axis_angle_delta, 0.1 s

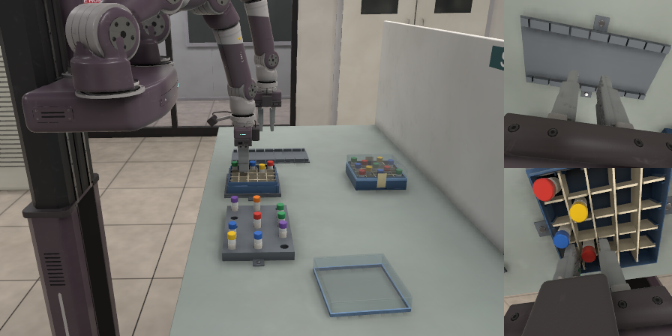R 312 162 56, 0 0 -100, 0 -100 0, 29. L 388 396 105, -1 -1 -100, 100 -1 -1, 26. Base. Camera 330 -1056 510, 0 94 -35, 100 -1 -1

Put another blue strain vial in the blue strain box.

right position: -0.1 -0.1 0.8; rotation: 0.77 -0.62 -0.15 0.1
left position: 0.0 0.0 0.0
